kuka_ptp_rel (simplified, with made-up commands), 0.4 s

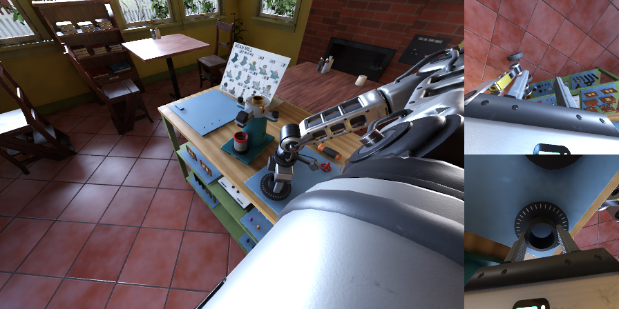R joints 21 93 -65 121 -114 52 -2, 245 -401 832, 0 0 -100, -63 77 0, 57. L joints 70 62 -69 124 -96 98 -60, 360 240 1003, 0 0 -100, 87 -50 -1, 52. Torso joints 470. Base. Head -42 47. Camera 100 -54 1342, 51 -46 -73, -67 -74 0

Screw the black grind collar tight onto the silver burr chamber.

R: PTP_REL {A1 5.78, A2 5.14, A3 9.27, A4 -0.72, A5 15.11, A6 9.76, A7 -29.22}
R: GRIP(46.6)
L: PTP_REL {A1 0.03, A2 -0.08, A3 -0.01, A4 -0.04, A5 0.00, A6 0.04, A7 0.03}
